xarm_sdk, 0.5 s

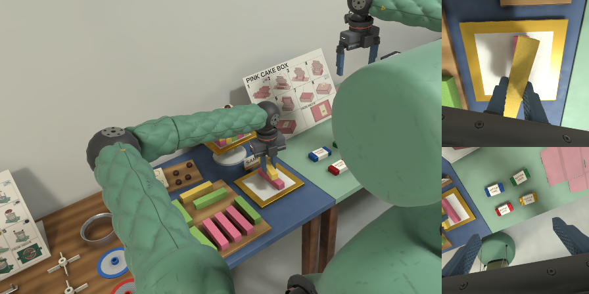R 791 -463 1142, 0 0 -100, 0 -100 0, 110. L 784 -133 864, 0 1 -100, -6 -100 -1, 23. Camera -81 269 1642, 79 -22 -58, -35 -93 -12
right.set_servo_cartesian([790.8, -463.1, 1142.3, -179.7, -0.3, 0.0])
right.set_gripper_position(850)
left.set_servo_cartesian([784.0, -133.4, 864.3, -179.6, 0.1, -3.6])
left.set_gripper_position(181)

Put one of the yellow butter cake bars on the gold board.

right.set_servo_cartesian([790.7, -462.8, 1142.4, -179.8, -0.3, 0.0])
left.set_servo_cartesian([791.3, -182.9, 840.2, -179.7, 0.3, 10.9])
left.set_gripper_position(179)
